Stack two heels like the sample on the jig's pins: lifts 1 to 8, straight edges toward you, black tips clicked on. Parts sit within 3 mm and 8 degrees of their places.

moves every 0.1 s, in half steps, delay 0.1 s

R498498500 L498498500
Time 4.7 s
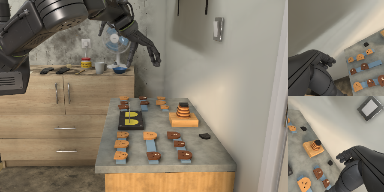C516 R499537482500600500592500538081t513490603i518589604m503590605r489590602l476588586e456493400 L461517582500600500408500461081t513510603i518411604m503410605r489410602l476412586e370479605

B502503495
B507511482
B515521465
B522529450
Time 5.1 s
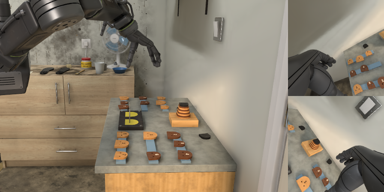C516 R500536479500600500594500535081t513490603i518589604m503590605r489590602l476588586e454493400 L464517581500600500406500465081t513510603i518411604m503410605r489410602l476412586e373479607

L501504510 B526535440
B529538435
B529538435
B526535440
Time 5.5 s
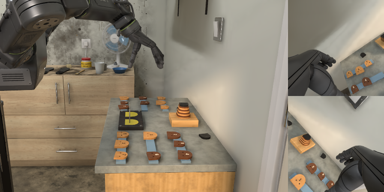C516 R502537475500600500598500517081t513490603i518589604m503590605r489590602l476588586e443493404 L486517581500600500402500483081t513510603i518411604m503410605r489410602l476412586e399479622

B521528450
B515520465
B507510483
hold
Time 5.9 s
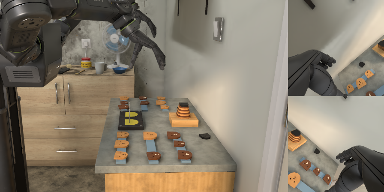C516 R503537471500600500600500504081t513490603i518589604m503590605r489590602l476588586e433493408 L501518578500600500400500496081t513510603i518411604m503410605r489410602l476412586e423479630

hold
hold
hold
hold
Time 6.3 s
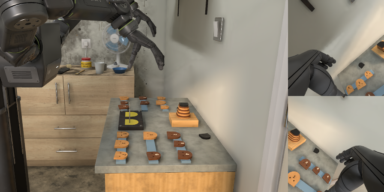C516 R502536470500600500600500504081t513490603i518589604m503590605r489590602l476588586e433493408 L500517577500600500400500496081t513510603i518411604m503410605r489410602l476412586e424479631

hold
hold
hold
hold
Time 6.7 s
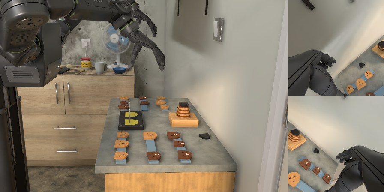C516 R502537470500600500600500504081t513490603i518589604m503590605r489590602l476588586e433493408 L501517577500600500400500496081t513510603i518411604m503410605r489410602l476412586e424479631

R498500500
hold
hold
hold
hold
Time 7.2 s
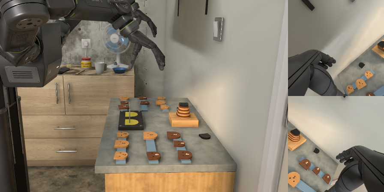C516 R502537470500600500600500504081t513490603i518589604m503590605r489590602l476588586e433493408 L501517577500600500400500496081t513510603i518411604m503410605r489410602l476412586e424479631

Lr500503501
Li501500500m501500500r500520500l501510505
Li502500500r501549484l504536503
Lm502500500r502550462l506553484
Lr502531458l504541461
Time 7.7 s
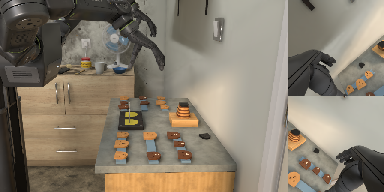C516 R502537470500600500600500504081t513490603i518589604m503590605r489590602l476588586e433493408 L501517577500600500400500496081t513510603i519411604m504410605r490436601l478427592e424479631

Ll502516464
Ll500501481
Lr500500496l501500495
Lr500499496l500500497
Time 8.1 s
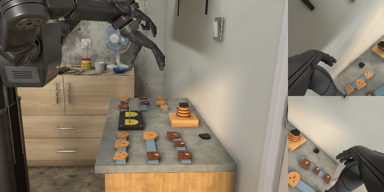C516 R502537470500600500600500504081t513490603i518589604m503590605r489590602l476588586e433493408 L501517577500600500400500496081t513511603i520411604m505410605r492467559l482467553e424479631

Rr500497501 Lr500499497l500500499
Ri501500500m501500500r500480500l501490505 Ll500499499
Ri502500500r501451484l504464503
Rm502500500r502450462l506447484
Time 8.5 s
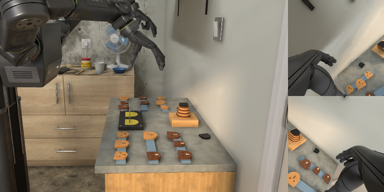C516 R502537470500600500600500504081t513490603i518589604m504590605r489583603l477586587e433493408 L501517577500600500400500496081t513511603i520411604m506410605r492466555l482468550e424479631

Rr502470458l504459462
Rl502483464
Rl500500480
Rl501500496
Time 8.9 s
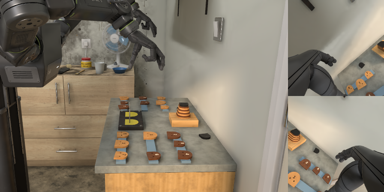C516 R502537470500600500600500504081t513490603i520589604m505590605r491533561l482531557e433493408 L501517577500600500400500496081t513511603i520411604m506410605r492466555l482467550e424479631

R498506502t500504501i500493501m500496500r500500496l500500497 L500506502t500496501i500507501m500504500
R502532510t500505501i500492501m500495500l500500498 L509532505500502500500t500495501i500508501m500505500
R504560515m500495500 L520562511m500505500
R505580521t500505500i500498500m500495500 L533594515500504500500t500495500m500505500
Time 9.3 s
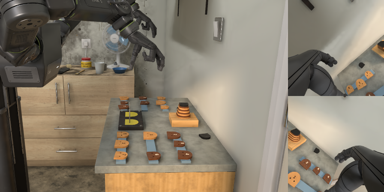C516 R502538470500600500600500504079t513493604i520583605m505586605r492533556l482532550e434493408 L501519577500600500400500496079t513507604i520417605m505414605r492466555l482467550e424480631

R508588525500502500500t500504501i500499500m500499500 L540616520t500492501i500503500e539558516
R506590525t500515502i500493501m500494501r500501499l501500499 L544628521t500499500i501500500m500501500e546574519
R506590525t500501500i500499500m500499500r500501500l501500500e543534515 L544634521500504498500t499500500i500499500m500501500e547578517
R506592523t500509501i500496501m500495500r500500499l500500499 L544636521t500501500i500499500
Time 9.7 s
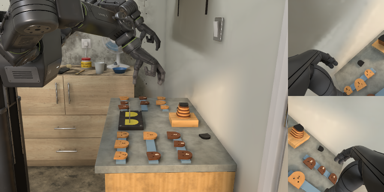C516 R504552474499600500600501503068t513500605i520579606m505582606r492534555l482533550e439496410 L507535580499600500400499498069t513501605i520420605m505418605r492466555l482467550e430487633

R506592523t500494499i500504500m500500499r500500501l500500501 L544636521500504498500
R506592523502502498500m500501500 L546636521e543574501
R506592525i500503499 L546636521500504498500
R506592525 L546638521
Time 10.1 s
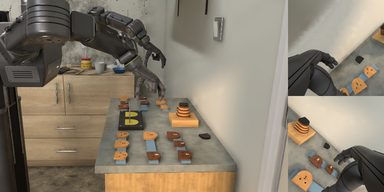C516 R506567478500600500600500503067t513501605i520580606m505580605r492534555l482533550e446502413 L515557583499600500400499500070t513502605i520419605m505419605r492466555l482467550e437499634

R506592523 L542636522500504498500
R505592519500502500500 L535630517
R503590516e534558523 L524620512500504498500e532570487
R500580512 L513600506e524560488
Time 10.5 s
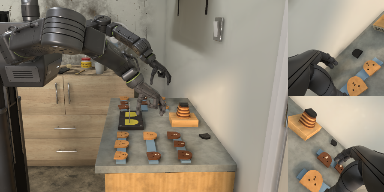C516 R507582482500600500600500502070t513498605i520580605m505581606r492534556l482533550e453509417 L522579587499600500400499502070t513502605i520419605m505419605r492466555l482467550e444510633

R499566506 L507576503500504498500e517550491
R499540504 L500546502
hold
R498506500 L498506500
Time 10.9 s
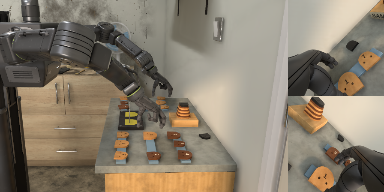C516 R507593483500600500600500501070t513498605i520580605m505581606r492534556l482533550e457516420 L524593588500600500400500504070t513502605i520419605m505419605r492466555l482467550e446518631

hold
hold
hold
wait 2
R496496499 L498496498
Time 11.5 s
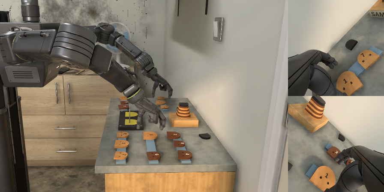C516 R507594483500600500600500501070t513498605i520580605m505581606r492534556l482533550e457517420 L524594588500600500400500504070t513502605i520419605m505419605r492466555l482467550e446519631

hold
hold
hold
R500522500i500499500m500499500 L498520502i500501500m500501500
R504542499500502500500t500504500i500495500m500495500 L499540504t500496500i500505500m500505500
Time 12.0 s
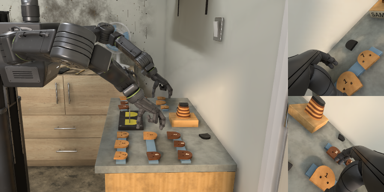C516 R507594483500600500600500501070t513498605i520580605m505581606r492534556l482533550e457517420 L524594587500600500400500504070t513502605i520419605m505419605r492466555l482467550e446519631

R504550499i500495500 L498546502500498500500
R502542500i500495500m500495500 L498540500i500505500m500505500
R498526500t500503500i500495500m500495500 L498524498t500497500i500505500m500505500
Rt500503500i500495500m500495500 Lt500497500i500505500m500505500
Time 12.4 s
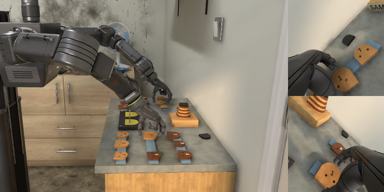C516 R508601483500600500600500500060t513502605i520574605m505575606r492534556l482533550e458521421 L525601588500600500400500503060t513498605i520425605m505425605r492466555l482467550e447522630

Rt500503500i500495500m500495500 Lt500497500i500505500m500505500
Rt500503500i500495500m500495500 Lt500497500i500505500m500505500
Rt500503500i500495500m500495500 L498500500t500497500i500505500m500505500
Rt500503500i500495500m500495500 Lt500497500i500505500m500505500
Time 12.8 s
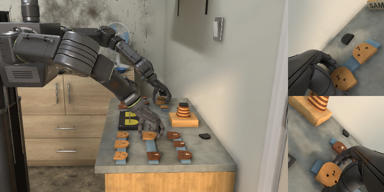C516 R508602483500600500600500500050t513505605i520568605m505568606r492534556l482533550e458522421 L524602588500600500400500503051t513494605i520432605m505431605r492466555l482467550e448523630

Rt500499500i501500500m500494500 Lt500497500i500499500m500505500
Rt500502500i500499500m500499500 Li500501500m500501500
Rt500508500i500497500m500498499r500500498l500500499 Lt500493500i500504500m500503499r500500498l500500499
Rt500514499i499495499m500496498l501500498 Lt500488499i499507499m500505498l500500498
Ri499495499r500500497 Lr500500497l501500498
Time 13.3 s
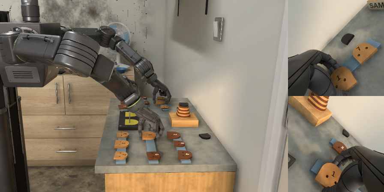C516 R508602483500600500600500500048t513506605i520566605m505566606r492534555l482533550e458522421 L524602588500600500400500503048t513493605i520432605m505433605r492466555l482467550e448523630

Rt501513499i499493499m500493498l501500498 Lt500488499i499508499m500507499l501500498
Rr500500498l500500498 Lr500500498l501500498
R498496500m500493499r500500498l500500498 Lr500500498l500500498
R498480500r500500498l500500498 Lr500500498l500500498
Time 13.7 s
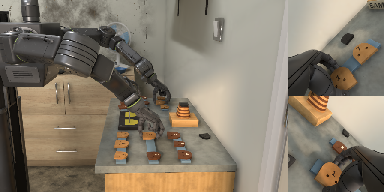C516 R508602483500600500600500500046t513507605i520566605m505566605r492534553l483533547e458522421 L525602588500600500400500503046t513492605i520433605m505433605r492466552l483467547e448523630

R497458505
R484430525t500512499r500500498l500501498e501462504 Lr500500498l500499498
R468412552e511452520
R452408579e522448535
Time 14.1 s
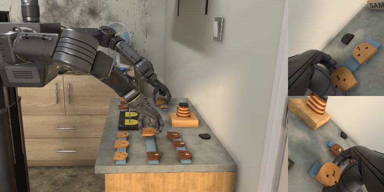C516 R507597484500600500600500500046t513507605i520566605m505566605r492534550l482533545e458519421 L525602588500600500400500503046t513492605i520434605m505433605r492467550l482467545e448523630

R442414594500498500500t500513499r500501498l500501499e533452555 Lr500499499l500499499
R434432608e543448580
R431454614e549436606
R435482603e546444612
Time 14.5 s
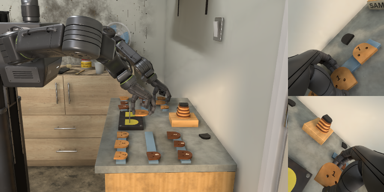C516 R499583498500600500600500501046t513507605i520565605m505565605r492534548l482534544e462511428 L524602588500600500400500503046t513492605i520434605m505433605r492466548l482465543e448523630

R446504583e537456605 Lt501488499r500499499
R466518552r500501499l500501499e524474575
R482522525e514486548
R491516509e506492525
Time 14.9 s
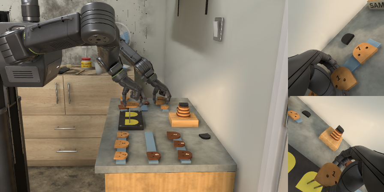C516 R491582513500600500600500501046t513507604i520565605m505565605r492535548l482535543e469503445 L525602588500600500400500503046t513492605i520434605m505433605r492465547l482465543e448523630

hold
hold
R498500498
hold
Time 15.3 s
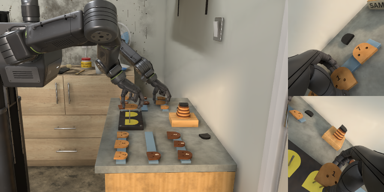C516 R490584514500600500600500501046t513507605i520565605m505565605r492535547l482535543e469502448 L524602588500600500400500503046t513492605i520434605m505433605r492465547l482465543e448523630

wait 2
R500504498498498500500
R500508500498498498500
R500512500
R500514500
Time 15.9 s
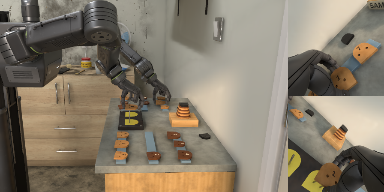C516 R490585514500600499600500502046t513507604i520565605m505565605r492535547l482535543e469502448 L524602588500600500400500503046t513492605i520434605m505433605r492465547l482465543e448523630

R500516498
R498518498
R498526498
R498536498
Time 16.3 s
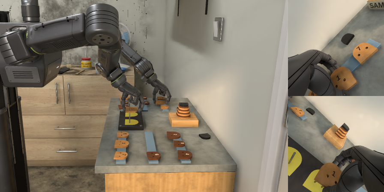C516 R490588514501600499600499502046t513507604i520565605m505565605r492535547l482535543e470504449 L524602588500600500400500503046t513492605i520434605m505433605r492465547l482465543e448523630

R498542498e510528511
R498546498e510530513
R498544498
R498538500
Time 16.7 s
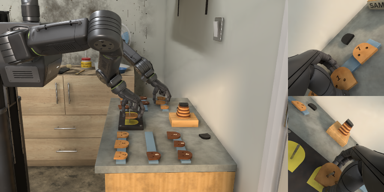C516 R490595514501600499600499502046t513507604i520565605m505565605r492535547l482535543e472509450 L525602588500600500400500503046t513492605i520434605m505433605r492465547l482465543e448523630

R498526498
hold
R498504498
hold
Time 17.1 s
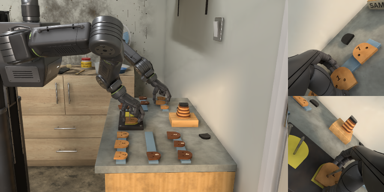C516 R490599514501600499600499502046t513507604i520565605m505565605r492535547l482535543e473512451 L525602588500600500400500503046t513492605i520434605m505433605r492465547l482465543e448523630

hold
Rt500506500i500497500m500497500 L498480498
R498502500t501500500i500499500m500499500 L493460493
Rt500499500i500501500m500501500 L480440475e493466505
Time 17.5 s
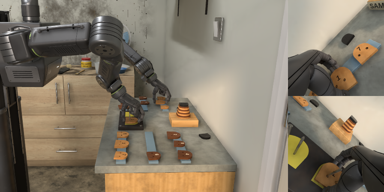C516 R490599514501600499600499502047t513506604i520566605m505565605r492535547l482535543e473512451 L524600588500600500400500503046t513492605i520434605m505434605r492465547l482465543e448523630

R499496496t500499500i500502500m500502500 L464434451500498500500
R500476486t500499500i500503500m500503500 L448440429500496500500
R502454471t500498500i500503500m500503500 L438452415
R505452444t500493500i500510500m500511500r500500502l500499503e472456442 L432460405500496500500
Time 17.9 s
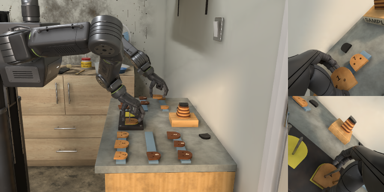C516 R490597513501600499600499502051t513504604i520568605m505568605r492535547l482535543e472512450 L519591580500600500400500502046t513493605i520434605m505434605r492465547l482465543e446518631

R516462421i500511500m500511500r500499503l500499502e463466419 L430462402500496500500
R539478413t500497500r500498506l500498504e459492409 L429464400500496500500
R564488419500502500500l500499502e461522409 L429466400500496502500
R587496434500504500500l501498503e470534428 L429468400500496502500
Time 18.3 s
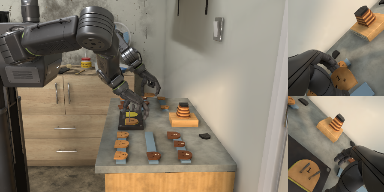C516 R494592502501600499600499502068t513498604i520579605m505579605r492534552l482534546e467507439 L508585565501600500400501499046t513493605i520434605m505434605r492465547l482465543e449516629

R598498444r500500503l501499503e481532454 L430472402500496502500e545476440
R604500451500504500500r500500502e489534469 L428476402500496500500e549456423
R606500455500504500500e496530485 L428484402500496500500e552438405
R606502455500504500500e502524498 L434500413500494500500e548438393
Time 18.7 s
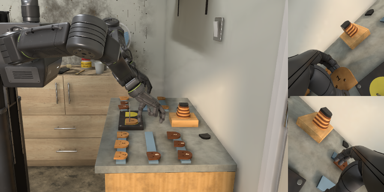C516 R510592493500600499600500500068t513499604i520579605m505579605r492533555l482532549e463512430 L497581549500600500400500497046t513493605i520434605m505434605r492465547l482465543e456512620

R604504455502504498500e507516509 L446514428e539456405
R587512464502504498500l500500501 L464524453e528482433
R565518475 L480524477500498502500
R539516488500504498500
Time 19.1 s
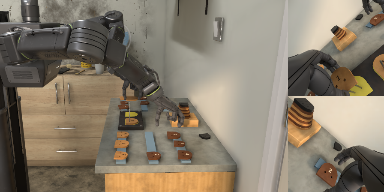C516 R526593486499600500600501498068t513499604i520580605m505579605r492533555l482532550e464515430 L489583538501600500400501495046t513493605i520434605m505434605r492465547l482465543e462504605

hold
L496502501
hold
hold
hold
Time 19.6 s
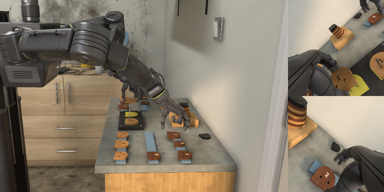C516 R530595484500600500600500497068t513499604i520580605m505579605r492533555l482532550e465516431 L488585537500600500400500494046t513493605i520434605m505434605r492465547l482465543e463504603

hold
hold
hold
R498498502
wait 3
R498518500t500503500i500497500m500497500 L500500502502500500500
R498536500500498500500t500505500i500495500m500495500 L502502502504502499500
R498544500t500505500i500494500m500495500 L502508502
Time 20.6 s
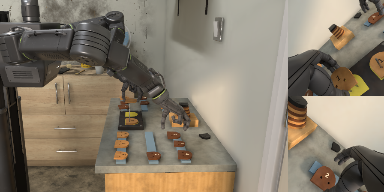C516 R530595485500600500600500497067t513499605i520579605m505579605r492533555l482532550e465517431 L488585537500600501400500494046t513493605i520434605m505434605r492465547l482465543e464504603

R498538500t500505500i500494500m500495500 L500512502
R498524500t500505500i500495500m500495500 L498514500
Rt500505500i500495500m500495500 L498516500
Rt500504500i500495500m500495500 L498526500
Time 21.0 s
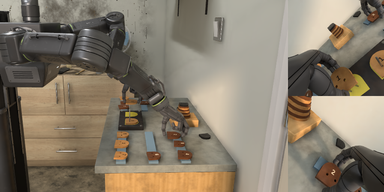C516 R530602485500600500600500498053t513506605i520571605m505572605r492533555l482532550e466521432 L489586538500600502400500495046t513493605i520434605m505434605r492465547l482465543e464505602

Rt500504500i500495500m500495500 L498536500
Rt500499500i500499500m501500500 L498544500t499487499i500506499m500507498r499499499
Rt500504500i500498500m500498500 L498546500e510532486
Rt501509499i500496500m500496499r500501498l500500498 L496544503500500498500
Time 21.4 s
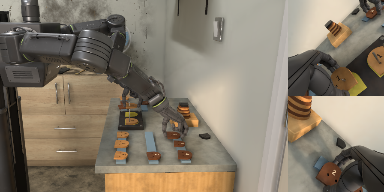C516 R530602485500600500600500498047t513508605i520568605m505569605r492533555l482532550e466521432 L489592538500600502400500495046t513493605i520434605m505434605r492465547l482465543e465509601

Rt501513499i499494500m499494499r500500497l501500498 L496540503
Rt501511499l501500498 L498526500
Rt501512499i499491499m500492499r500500498l501500498 L498514500t502487499i499505500
Rr500500498l500500498
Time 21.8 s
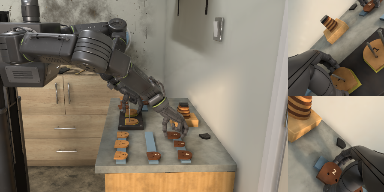C516 R530602485500600500600500498045t513511604i520568606m505568605r492534553l483532548e466521432 L489598538500600502400501495046t512493604i520434605m505434605r491464547l482465543e466514600

Rr500500498l500500498
Rr500500498l500500498
hold
R496488501i499492499r499500498l500501498 Lt500494500i500503500m500503500
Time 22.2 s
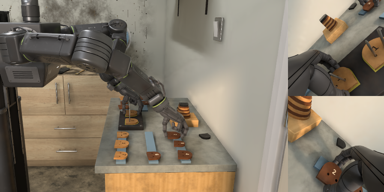C516 R530602485500600500600500498044t513511604i520567605m505568605r492534550l483532545e466521432 L489599538501600502400501495046t513493605i520434605m505434605r491464547l482465543e467514600

R496470501 L498500500t499500500i500501500m500501500
R480448513 Lt500501500i500499500m500499500
R454428532500498500500m500494498r500501499l500501499e493454495 Lt500501500i500498500m500498500
R425424552500496500500 L497486509t500501500i500497500m500497500
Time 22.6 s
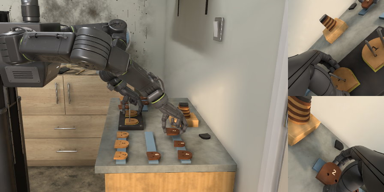C516 R528597486500600500600500498044t513510605i520567605m505567605r491534548l482533544e465519431 L489599538501600502400501495049t513495605i520433605m505433605r491464547l482465543e467514600

R405430568 L497462519t500502500i500496500m500497500
R391438578500496500500 L494450541t500507500i500489500m500490500r500501503l500500501e476458542
R385444581500496500500m500495499r500501499l500501499 L492456566i500490500m500490500l501502503
R380452584500494500500 L484472588500496500500t500504500r500501506l501502504
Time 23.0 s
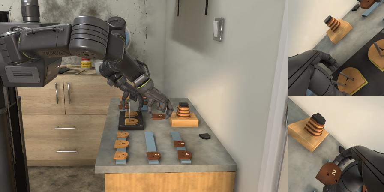C516 R514586496501600500600499500044t513510605i520567605m505567605r492534548l482534543e464512431 L489594541501600502400501495062t513499605i520425606m505425605r491465548l482465544e465511603

R378464586e520470551 L473484595500490500500l500501502
R387482581498494502500e525464567 L461494597498486500500l500500501
R404502568e525462579 L452500593498484500500t500499500r500500502l500500501
R431516548498496502500e519468570 L450510583498482500500
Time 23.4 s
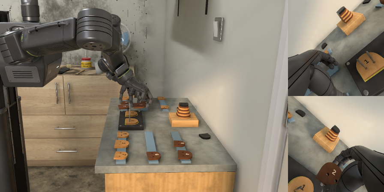C516 R496581509501600500600499503044t513510605i520567605m505567605r492535547l482535542e467507438 L485591556501600501400501490068t513502605i520421606m505421605r491466553l482467547e457508617

R458524527e514482550 L458518565498482500500l500500501
R481520509e507490529 L468520544498484500500r500500501l500500501
R492512501 Ll500500501
L491508508l501500501
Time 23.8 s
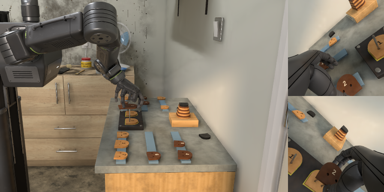C516 R489585514500600499600500504044t513510605i520567605m505567605r492535547l482535542e469503447 L478594567501600500402501481067t513501605i520421606m505421605r491466555l482467548e450511627

Lr500501501l501500501
hold
L498500500l500500501
hold
hold
hold
R500500498
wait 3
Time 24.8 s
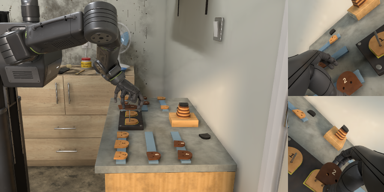C516 R489585514500600499600500504044t513510605i520567605m505567605r492535547l482535542e469503447 L478595567501600500402500480067t513501605i520421606m505421605r491467556l482467550e449512627

R498500498502500500500 L498516500t500496500i500504500m500505500
R499504496504500499500 L498534500502498502500e516518487
R499508496 L498542500t500496500i500504500m500505500e518526485
R499512496 L498536498t500496500i500504500m500505500e515522490
R498514498 L498524498500500500500t500496500i500504500m500505500e509514492
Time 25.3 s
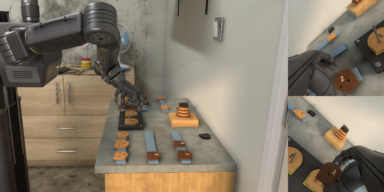C516 R489586514500600501600500504044t513510605i520567605m505567605r492535547l482535542e469504447 L478599568500600500402500479059t513497605i520425606m505426605r491467556l482467550e451514626

R498520500 Lt500496500i500504500m500505500
R498538500 Lt500496500i500504500m500505500
R498558498 Lt500496500i500504500m500505500
R498562498 Lt500496500i500505500m500505500
